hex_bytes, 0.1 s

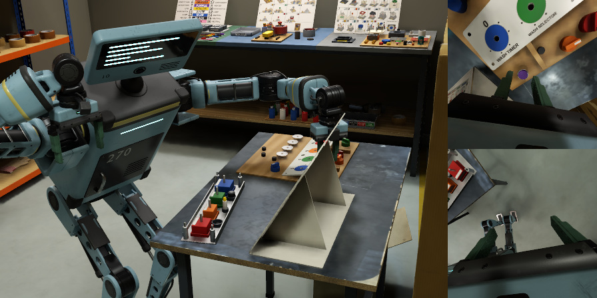R -382 498 1267, 0 100 0, -68 0 -74, 110. L 312 704 1641, -1 100 1, 96 1 26, 38. Base. Camera 776, -1 37 93, 100 4 0

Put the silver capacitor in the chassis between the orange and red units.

8008008008008008000007FE80681F800800800A69800800800
